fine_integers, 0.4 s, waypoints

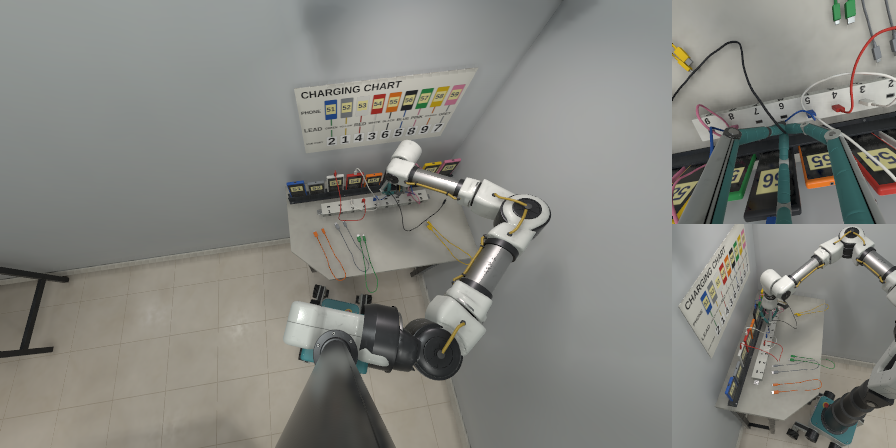R 600 -116 102, 7 1 -100, 37 93 4, 0, tips 0 -4 200, 4 5 201, -8 4 198. Base. Camera 39 5 1079, 35 7 -93, 20 -98 0
59996,-11570,10207,5844,30214,417,0,0,-398,19976,431,453,20056,-766,424,19797,0,0,0

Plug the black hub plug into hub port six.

60200,-11549,9681,5842,30176,434,250,0,764,19458,-1125,-655,19311,191,-102,19408,9,-36,1
